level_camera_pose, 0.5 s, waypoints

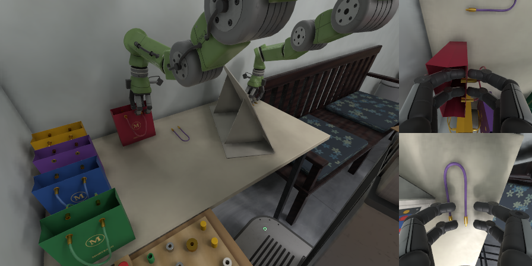R 293 501 985, -5 100 -5, 73 7 68, 29, tips 18 -23 130, 18 21 131, -18 21 130, -18 -22 130. L -242 381 659, -15 98 -10, 54 0 -84, 2, tips 19 10 130, 18 -8 131, -18 -8 131, -18 10 131. Base. Camera 509, -1 59 81, 100 2 0
R573625496495600495573507568029t500500500i500500500m500500500r500500500 L440595415485598490554500416002t500500500i500500500m500500500r500500500 B500500500

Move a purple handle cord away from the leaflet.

R573628496495600495573507568014t500507500i500491500m500492500r500508500 L439588414485598490553500415020t500508500i500490500m500490500r500508500 B499500500
